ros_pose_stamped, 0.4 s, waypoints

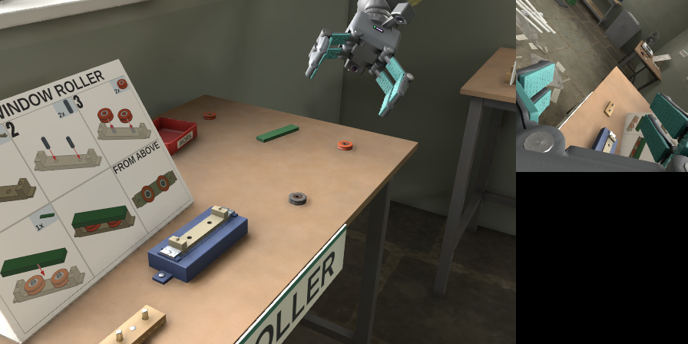R 528 87 287, -7 94 -33, 88 22 42, 112. Camera 339 822 523, 37 -81 -45, -91 -42 1
pose: {position: {x: 0.5280, y: 0.0873, z: 0.2871}, orientation: {x: -0.402, y: -0.710, z: -0.481, w: 0.323}}
gripper: {position: 0.1119}

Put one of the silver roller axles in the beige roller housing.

pose: {position: {x: 0.6624, y: 0.1713, z: 0.2629}, orientation: {x: -0.556, y: -0.631, z: -0.475, w: 0.256}}
